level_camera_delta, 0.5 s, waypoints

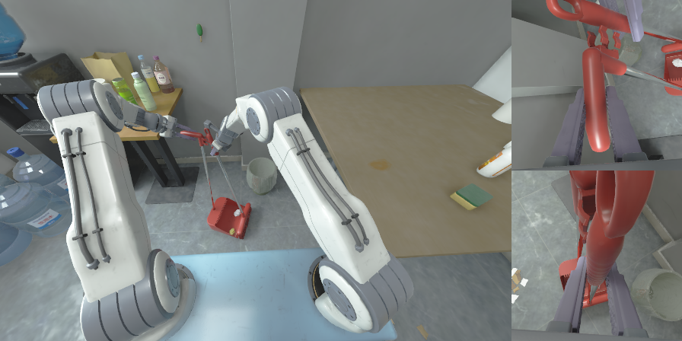R -194 552 601, -45 82 36, 57 -6 82, 21. L -285 480 632, 53 70 47, -17 63 -75, 22. Camera 1276, 0 75 66, 100 0 0

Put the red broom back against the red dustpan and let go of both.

R494500503501500501480 L500499500500500500490
